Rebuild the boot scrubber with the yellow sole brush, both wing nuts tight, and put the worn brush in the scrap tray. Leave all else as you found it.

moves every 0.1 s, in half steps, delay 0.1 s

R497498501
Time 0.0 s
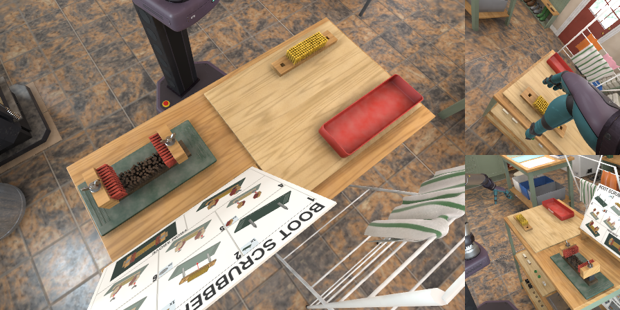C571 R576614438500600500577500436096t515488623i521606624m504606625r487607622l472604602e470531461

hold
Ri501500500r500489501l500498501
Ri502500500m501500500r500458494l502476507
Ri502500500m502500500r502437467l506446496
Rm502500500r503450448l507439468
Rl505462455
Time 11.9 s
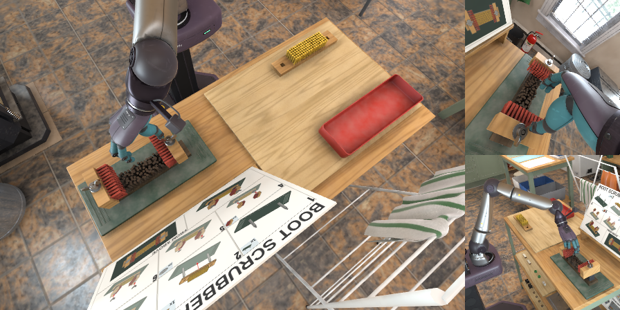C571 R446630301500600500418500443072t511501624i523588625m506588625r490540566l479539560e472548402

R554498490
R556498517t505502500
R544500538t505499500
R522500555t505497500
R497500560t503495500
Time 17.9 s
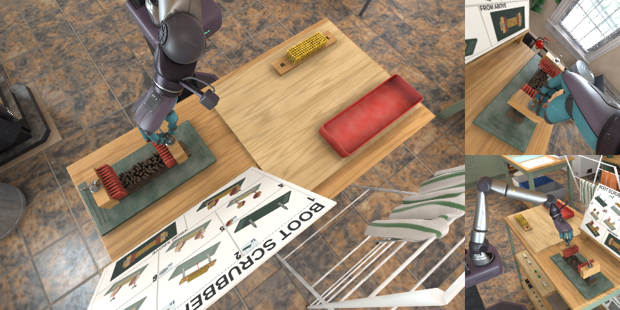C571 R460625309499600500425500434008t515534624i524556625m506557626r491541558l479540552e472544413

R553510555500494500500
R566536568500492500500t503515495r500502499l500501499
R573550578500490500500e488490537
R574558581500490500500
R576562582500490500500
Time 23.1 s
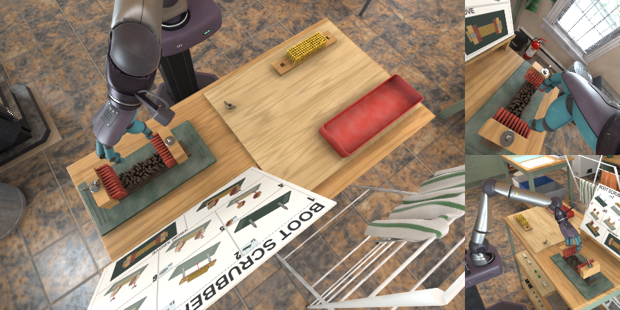C571 R440622298499600501423500436069t515505625i523588625m506588626r490540566l479539560e469546405

R397490417498510499500
R403490421498510499500
R412490429
R433498445499506502500
R455510466
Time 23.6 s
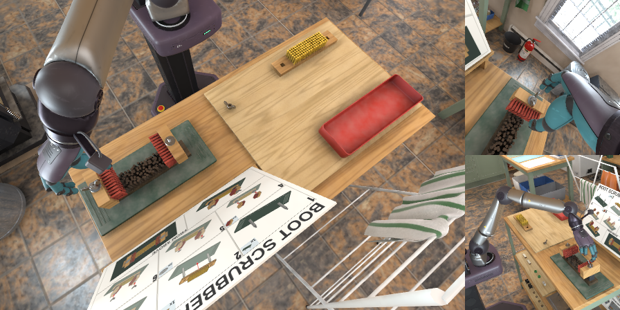C571 R420620280500600501419500441069t515505625i523588625m506588626r490540566l479539560e463555385

R478518483
hold
R497504501498500499500
hold
hold
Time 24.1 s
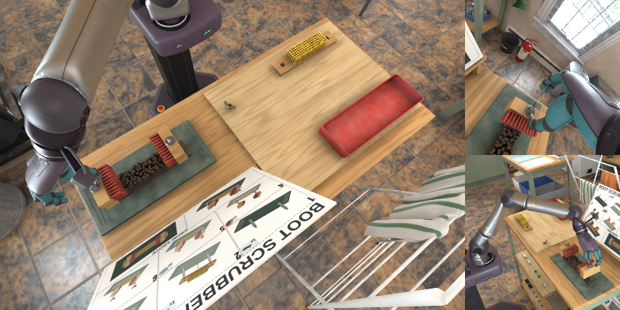C571 R416622277499600500418500442069t515505625i523588625m506588626r490540566l479539560e460559380

hold
hold
R501498503
R502498504
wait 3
R495504490
R488512478
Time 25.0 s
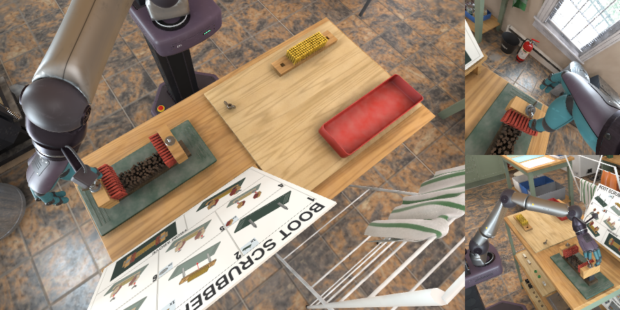C571 R416622277500600500418500442069t515505625i523588625m506588626r490540566l479539560e460559380

R483524470
R483532470
R489534481
R494532491
R498522499
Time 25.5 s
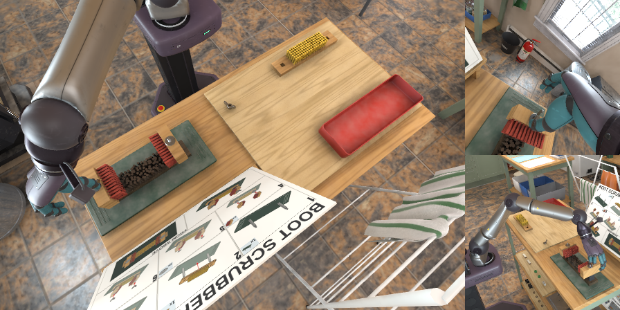C571 R413627271500600500418500443069t515505625i523588625m506588626r490540566l479539560e458564374

hold
hold
hold
hold
R503498521
R503498540
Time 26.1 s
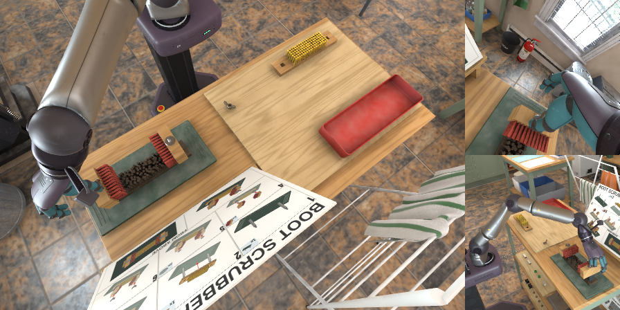C571 R413630271500600500418500442069t515505625i523588625m506588626r490540566l479539560e459565373

R489496550
R469496544
R449498527
R440498504t494499499
R449498476500498500500t493501499
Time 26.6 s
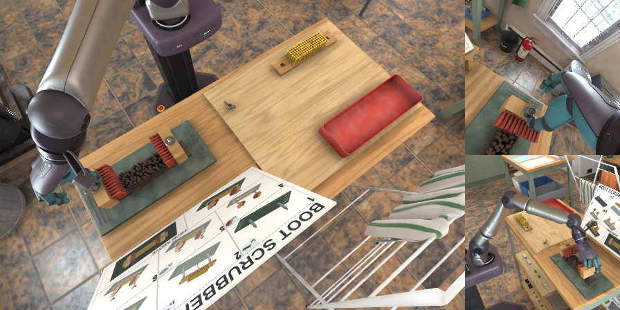C571 R410630278500600500418500443069t520504625i523588625m506588626r490540566l479539560e459559379

R462498456
R490498446t496504500
R515500448t499505500
R539498461t502505501
R552498481t504505501
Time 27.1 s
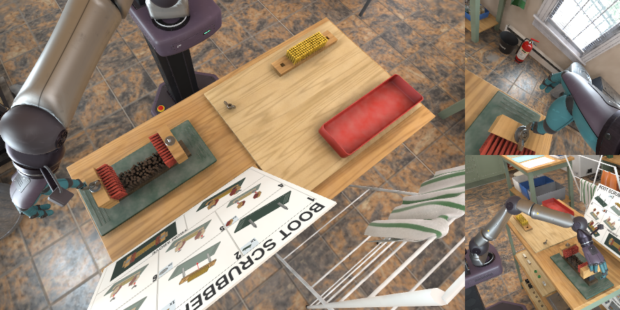C571 R404630270500600500419500442070t509503623i523588625m506588626r490540566l479539560e453566371

R557498508t506503501
R552498531t506500501
R532498549t506497500
R512498560t504495500
R480498556t501494500
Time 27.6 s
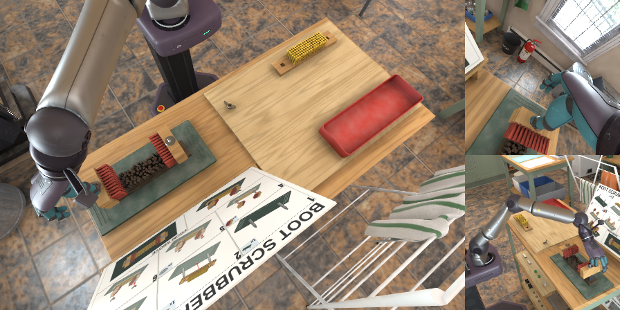C571 R414630271500600500419500442062t516511625i523588625m506588626r490540566l479539560e459564374

R459498545t499494500
R445498519t497495500
R443498497t495497499
R452498471t495500499
R470498454t495503500
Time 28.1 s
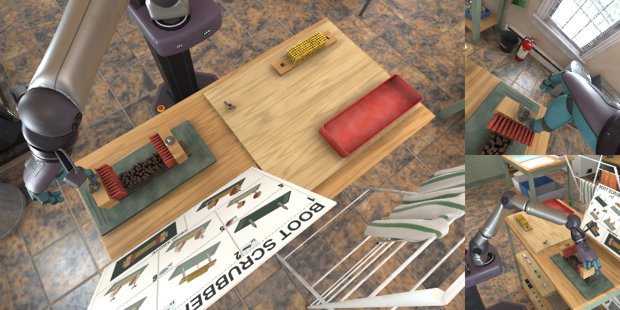C571 R406630278500600500418500442073t519501624i523588625m506588626r490540566l479539560e457560378

R497498446t496505500
R521498449t499506500
R542498465
R555498485t504505501
R557498511t505503501
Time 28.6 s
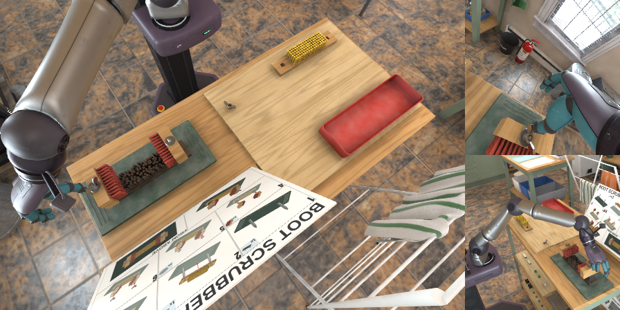C571 R406630268500600500419500442068t510505623i523588625m506588626r490540566l479539560e454567370

R551500535t506500501
R529498554t505497500
R506498561t503495500
R474496555t501495500
R455498540t498495500
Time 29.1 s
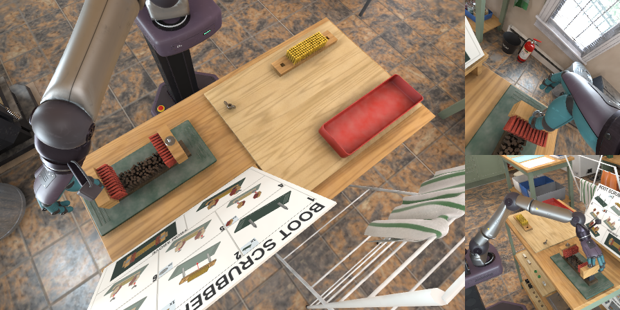C571 R414630274500600500419499442065t518509625i523588625m506588626r490540566l479539560e460562377

R444498514
R444498490t495498500
R455498466t495501500
R474498452t495503500
R501498446t497505500
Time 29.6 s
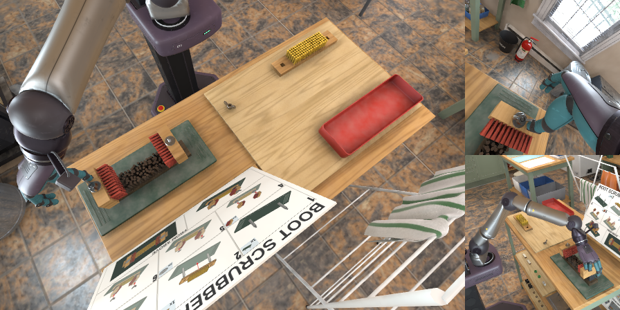C571 R404629276500600500419500442073t516500624i523588625m506588626r490540566l479539560e455561376

R527498451t499506500
R547498468t502506500
R557498489t504505500
R556498517t505502500
R546498539t505499500
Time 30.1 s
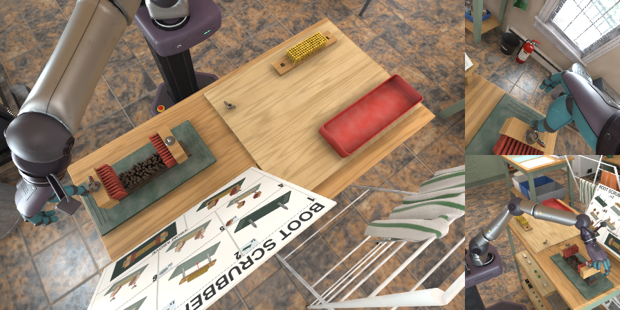C571 R408629267500600500419500442065t511509624i523588625m506588626r490540566l479539560e455567370

R523498557t505496501
R499498561
R471498553t500494500
R453498536
R444498509t496496500
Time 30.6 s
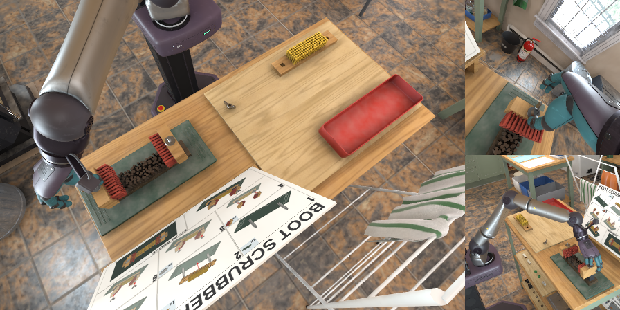C571 R412629277500600499419499442066t519507625i523588625m506588626r490540566l479539560e460560378

R445498486t495498500
R458498461t495501500
R479498448t496504500
R507498445t498506500
R530498453t500507500
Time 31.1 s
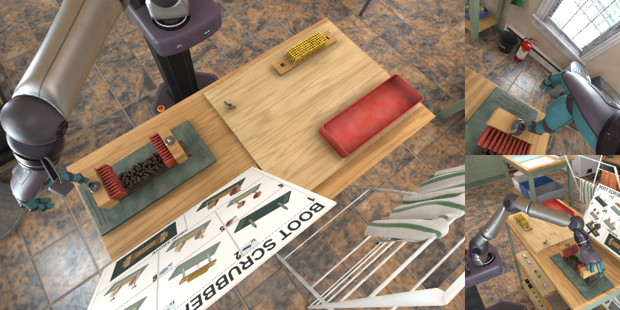C571 R403629273500600500419500442074t513500624i523588625m506588626r490540566l479539560e454563374

R550498475t503506500
R559498497t504504501
R554498523t505501501
R543498544t505499501
R518498557t504496500
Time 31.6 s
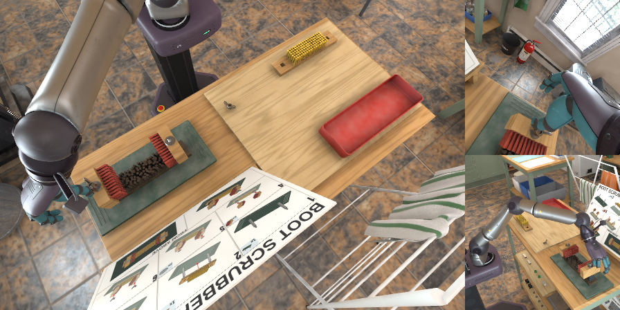C571 R411629268500600500419500442063t513510624i523588625m506588626r490540566l479539560e457566372

R493498559t502495500
R467498543t500494499
R454498523t498495499
R462498507t497498500
hold
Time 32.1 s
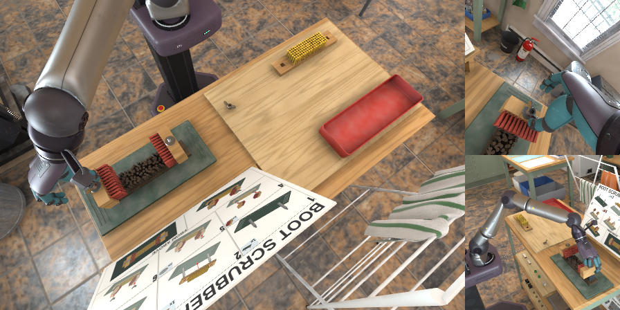C571 R410629278500600500419499442068t518505624i523588625m506588626r490540566l479539560e459560379

Rt498501500
hold
hold
hold
hold
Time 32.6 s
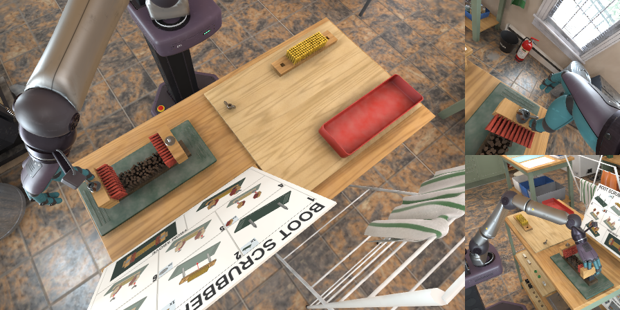C571 R407629277500600500419500442068t515505624i523588625m506588626r490540566l479539560e458560378

R512500503500496500500
R525502506500492500500t500506500i500495500m500495500
R538502508500488500500
R541502507500486500500t500506500i500495500m500495500
R538502508500488500500t500505500i500495500m500495500
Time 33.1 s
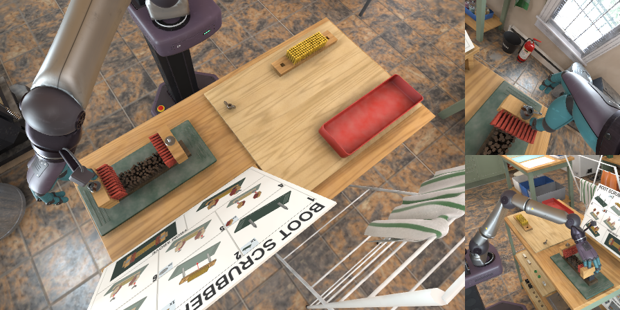C571 R411630278500600500421500439060t515509624i523584625m506585626r490540566l479539560e459559380

R532500506500490500500t500504500i500495500m500495500
R523500505500494500500t500504500i500495500m500494499
R509500504500496500500t500504500i500495500m500494499
Rt500504500i500495500m500495500
Rt500504500i500495500m500496500
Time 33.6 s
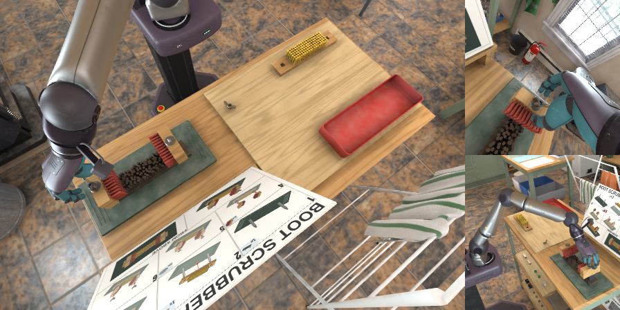C571 R417630279499600500425500434046t515516624i523577625m506577625r490540566l479539560e460557382

Rt500504500i500495500m500496500
Rt500504500i500495500m500495500
Rt500504500i500495500m500495500
Rt500504500i500495500m500495500
Rt500504500i500495500m500495500
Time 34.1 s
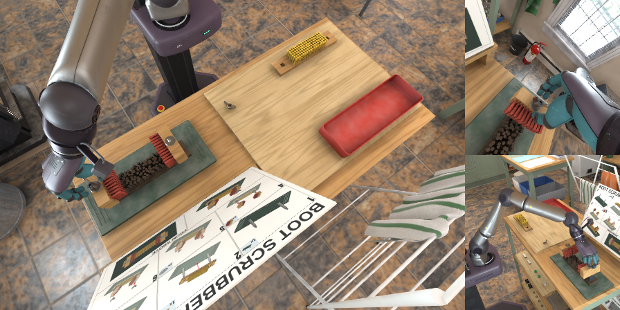C571 R417630279499600500426500433033t515522624i523569625m506569625r490540566l479539560e460557382

Rt500504500i500495500m500495500
Rt500504500i500495500m500495500
Rt500504500i500495500m500495500
Rt500504500i500495500m500495500
Rt500504500i500494500m500495500
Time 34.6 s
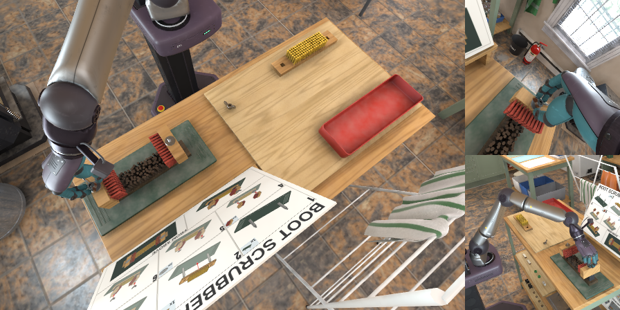C571 R417630279499600500426500433019t515527624i523561626m506562625r490540566l479539560e460557382

Rt500504500i500494500m500495500
Rt500505500i500499500m500495500
Rt500501500i500497499m500499500
Rt500506498i499495498m500497498r500500499l500500499
Rt501511496i499492497m499495496r500500497l501500497
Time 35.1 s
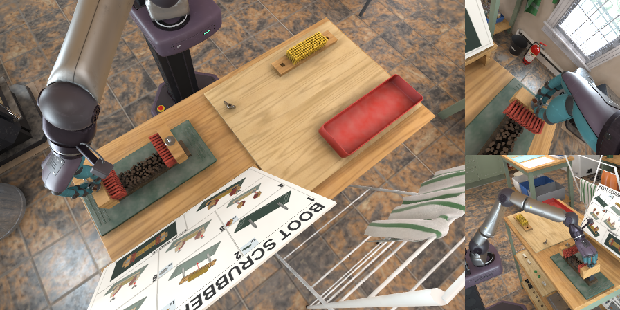C571 R417630279499600500426500433011t515531625i524557626m507557626r490540566l479539560e460557382

Rt501514495i498491497m499493496
Rr500500497l501501497
Rr500500497l501501497
Rt501508498i498494498m500496499r500500497
R501494503r500500497l500500498
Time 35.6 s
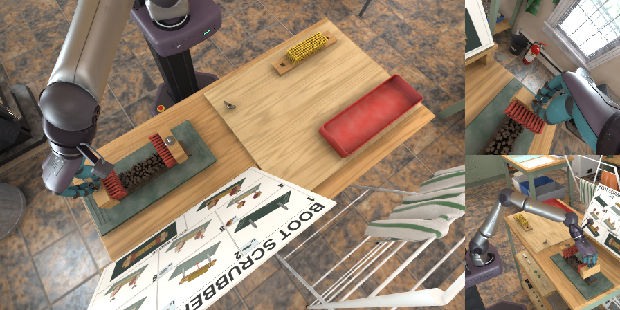C571 R417630279499600500426500433008t515533624i524556626m506556625r490540561l479540555e460557382

R501476503r500500497l500500498
R502458504m500495498l500500498
R514446511
R532450521500498500500r500501498l500501499
R560470536
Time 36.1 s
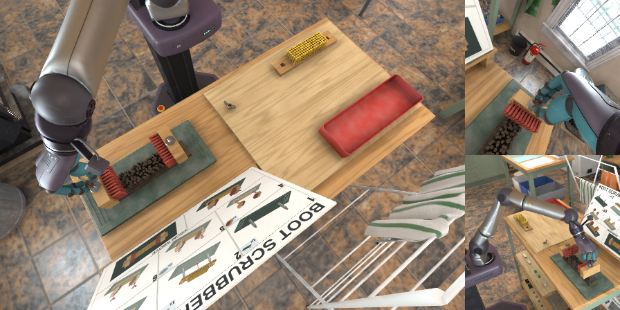C571 R417625279500600500426500433009t515532624i524556626m506556625r491540558l479540553e460555384

R582488550500496500500
R600502562500496500500t502510498r499501499l500501499
R609506568500494500500
R610508569t502510497i499493498r499502499e527470569
R612508570501494498500t502511497
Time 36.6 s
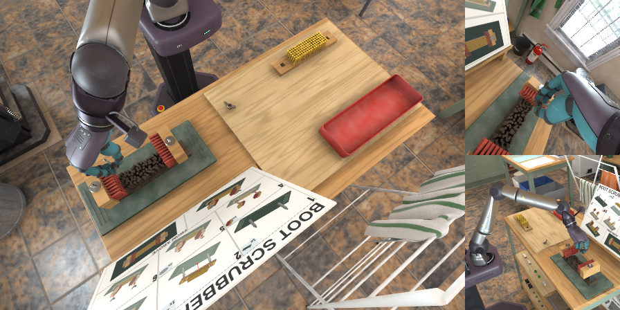C571 R435622290499600499427499431009t515532624i524556626m506556625r490541556l478542551e467549396

R610508569t502513496i498492497m500494497
R612508570503494499500
R610512569502494501500
R610516569
R607526566500496500500
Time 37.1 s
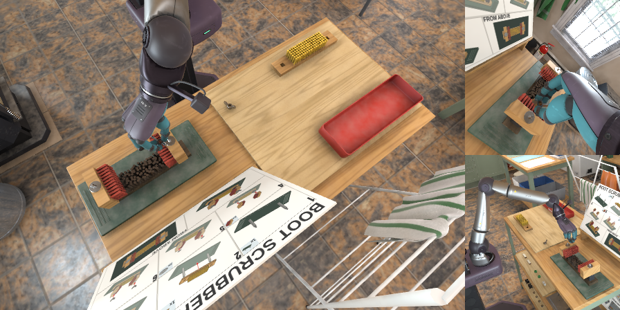C571 R459624305500600500430500428008t515533624i523555626m506556625r490542556l478542551e471544411

R605534565501496498500
R602548563501494498500
R600556562
R597562560500494500500
R595564559
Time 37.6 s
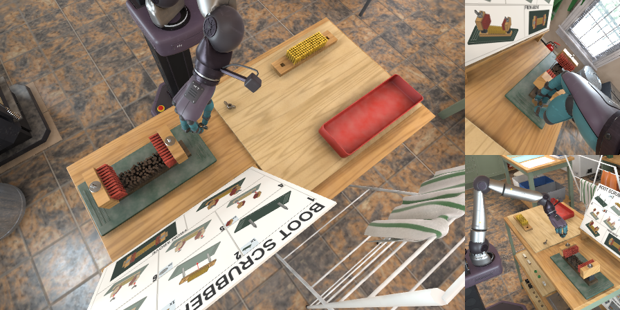C571 R482632319500600500433500426008t515533624i523555626m506556625r490542556l478542551e475543419

R595566559500496500500
R594568558501496498500
R584572551501496498500
R567574543501496498500
R541568529
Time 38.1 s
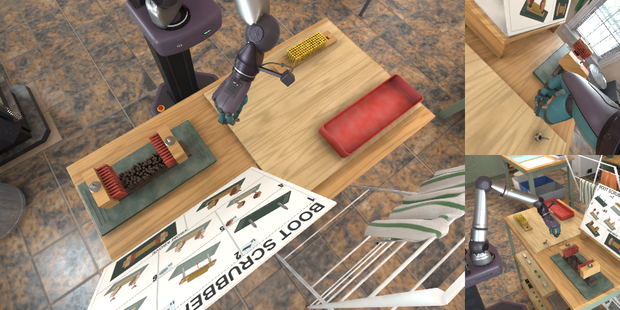C571 R503647332500600500435500424008t515533624i523555626m506556625r490542556l478542551e485547421

R519556515
R504536505
R499518502500500500500t502510497i499494498m500496498
R497506501t500503499i500498499m500499499
R497502501t500499500i500501500m500501500
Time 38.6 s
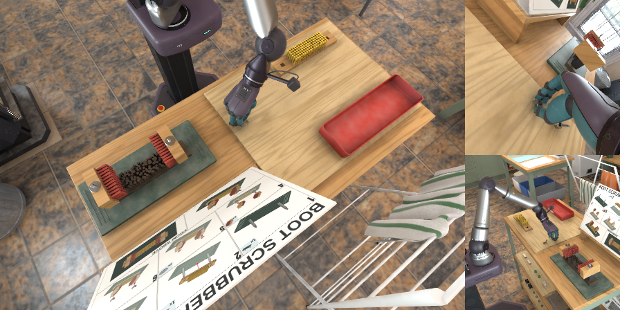C571 R509658336500600500436500423008t515532624i524555626m506556625r490542556l478542551e492551420

Rt500497500i500503500m500503500
Rt500495500i500505500m500505500
Rt501491500i500514500m500512500r500500503l501498502
Rt500491500i500515499m500509500r500499504l501498505
Rt500492500i499513499r500498507l500499504
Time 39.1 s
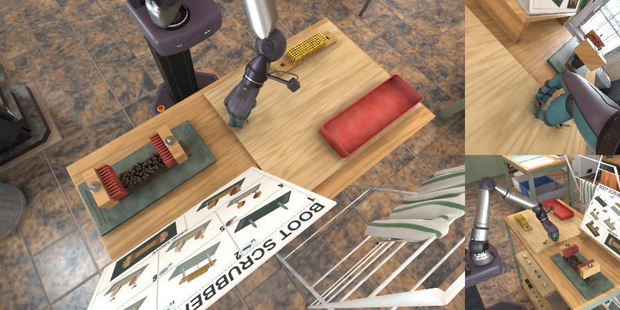C571 R509659336500600500436500423020t515527624i524561625m506563625r490542557l478541551e493552420

Ri500504500r500500504l500499503
Ri500497501r500501503
Rt500499500r500500502l500500502
R496500500t500504500r500499503l501500504
Rt501506500m500498500l501500503
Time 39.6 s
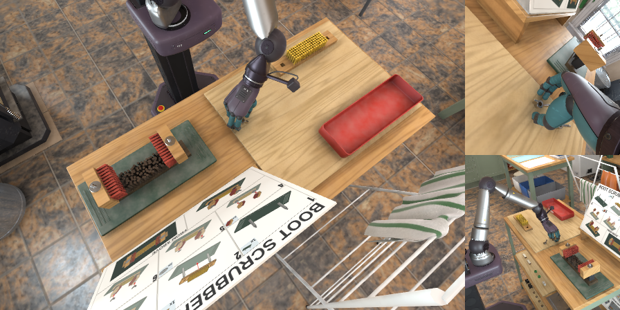C571 R509659335500600500436500423035t515520624i524570626m506568625r490542563l478539557e493551420

Rt501511499i500496499m500495499r500500499l501500500
Rt501515497i499493498m500493498r500500497l501500497
Ri499493498
Rt499495501i500502500m500504501r500500502l500500502
Ri501505501m500506502r500500502l500500502
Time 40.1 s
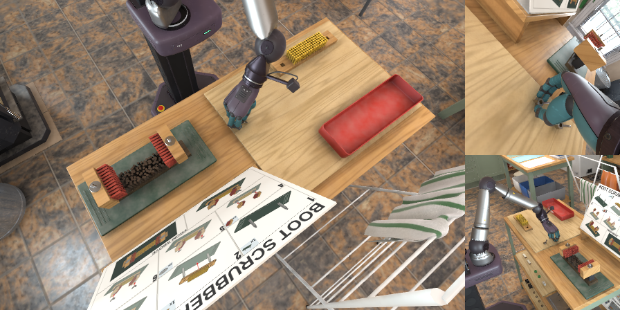C571 R509659335500600500436500423013t516535622i523563624m506562623r490541563l479539557e493552420

Rt499490502m500506502r500500502
R498488499m500502501r500500501l500500501
R498470499t500496501
R496446500t500487501i500512501m500512500
R491430496t500477500i500524501m500524500
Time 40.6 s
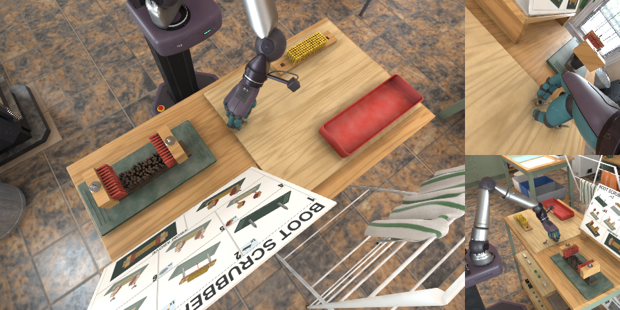C571 R509657335500600500436500423029t515524624i524568625m506568626r490541566l479539559e492551420

R473424487500504500500i500521500
R448428474500508500500
R425432461500512500500
R409436453500514500500
R399438450500514500500
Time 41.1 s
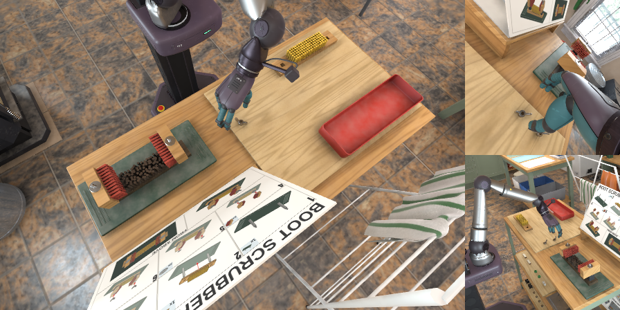C571 R502642331500600500433500426075t515502624i524591625m506592626r490541566l479539560e483546422

R396438447500514500500
R394438446500516500500
R394442446500516500500
R393450445500516500500
R391460444500516500500
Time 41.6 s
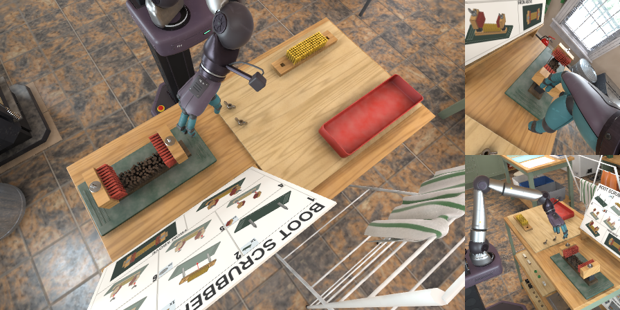C571 R480629319500600500425500434076t515501624i524592625m506592626r490541566l479539560e476543419

R398472448500516500500
R410486454500514500500
R433502467499510502500
R458520480
R479524491
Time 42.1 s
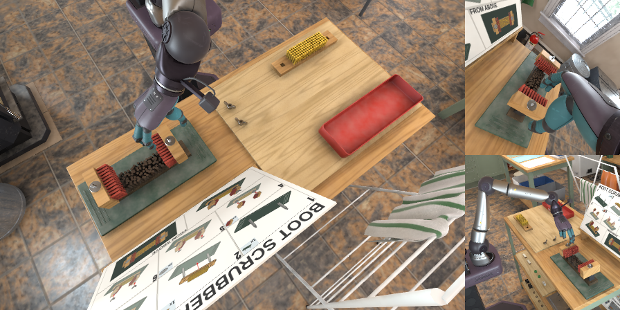C571 R460623308500600501418501442076t515501624i524592625m506592626r490541566l479539560e474545411

R491518499
hold
hold
hold
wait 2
R499514502498500499500
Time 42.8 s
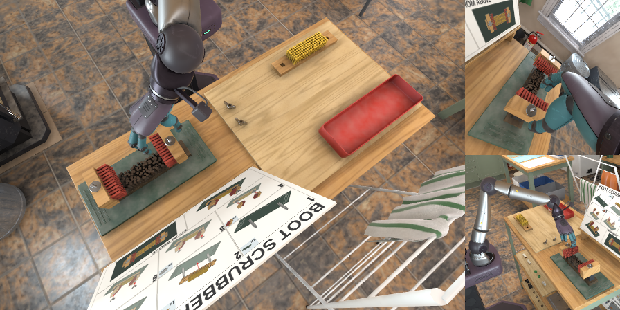C571 R457627307499600500418500443076t515501624i524592625m506592626r490541566l479539560e475546409

R500530500
R500546500
R500552500
R499548502501502498500
R498538503t500506500i500495500m500495500
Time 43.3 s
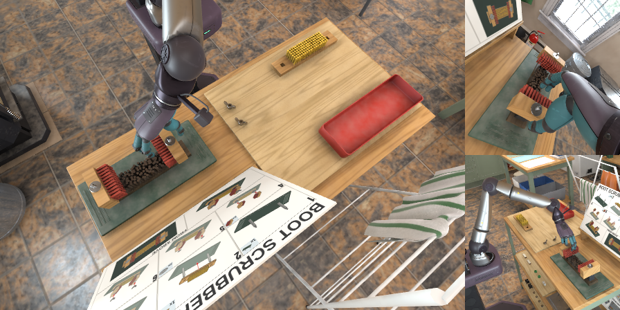C571 R458633307500600500418500443076t515501624i524592625m506592626r490541566l479539560e477547407

R496526502
R497514501t500505500i500495500m500495500
Rt500505500i500495500m500495500
R499500502t500505500i500495500m500495500
Ri500495500m500495500
